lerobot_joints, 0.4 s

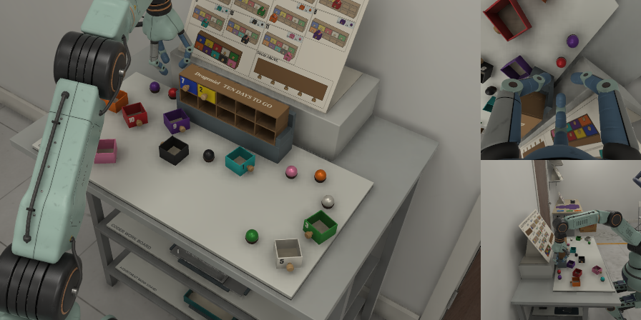R joints -29 30 52 -12 83 20, 564 254 919, 9 -7 -99, 98 17 8, 37, tips 0 -27 146, 23 13 147, -23 13 147. Torso joints 60. Base. Camera -250 -589 1732, 57 43 -70, 63 -78 3
{"j1.pos": -29.2, "j2.pos": 29.5, "j3.pos": 52.4, "j4.pos": -12.5, "j5.pos": 83.4, "j6.pos": 19.9, "grip.pos": 26, "thumb_x.pos": 0.0, "thumb_y.pos": -26.7, "thumb_z.pos": 146.5, "index_x.pos": 23.3, "index_y.pos": 13.3, "index_z.pos": 146.8, "middle_x.pos": -23.1, "middle_y.pos": 13.5, "middle_z.pos": 147.0, "t1.pos": 60.1, "forward.pos": 0.0, "left.pos": 0.0, "turn_left.pos": 0.0}

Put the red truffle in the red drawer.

{"j1.pos": -28.7, "j2.pos": 30.5, "j3.pos": 60.7, "j4.pos": -12.6, "j5.pos": 74.1, "j6.pos": 21.5, "grip.pos": 26, "thumb_x.pos": 0.0, "thumb_y.pos": -27.0, "thumb_z.pos": 147.2, "index_x.pos": 23.2, "index_y.pos": 13.2, "index_z.pos": 146.8, "middle_x.pos": -23.1, "middle_y.pos": 13.6, "middle_z.pos": 146.9, "t1.pos": 60.1, "forward.pos": -0.1, "left.pos": 0.0, "turn_left.pos": 0.0}
